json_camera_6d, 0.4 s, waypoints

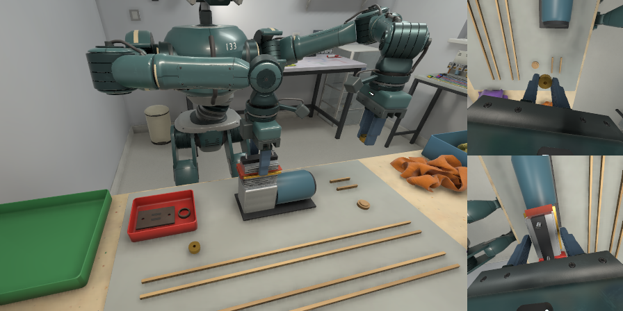R 61 16 544, 1 82 57, 23 55 -80, 59. L 323 -46 543, 0 83 56, -2 -56 83, 25. Base. Camera 1279, 0 -83 -56
{"right": {"position": [0.061, 0.016, 0.544], "rotation": [0.973, -0.139, 0.187, 0.233, 0.555, -0.799], "gripper": 0.059}, "left": {"position": [0.323, -0.046, 0.543], "rotation": [-1.000, 0.014, -0.014, -0.020, -0.562, 0.827], "gripper": 0.025}, "base": [0.000, 0.000, 0.000]}

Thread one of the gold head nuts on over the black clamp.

{"right": {"position": [0.060, -0.021, 0.519], "rotation": [0.972, -0.137, 0.191, 0.235, 0.557, -0.797], "gripper": 0.059}, "left": {"position": [0.323, -0.046, 0.543], "rotation": [-1.000, 0.016, -0.012, -0.019, -0.565, 0.825], "gripper": 0.014}, "base": [0.000, 0.000, 0.000]}
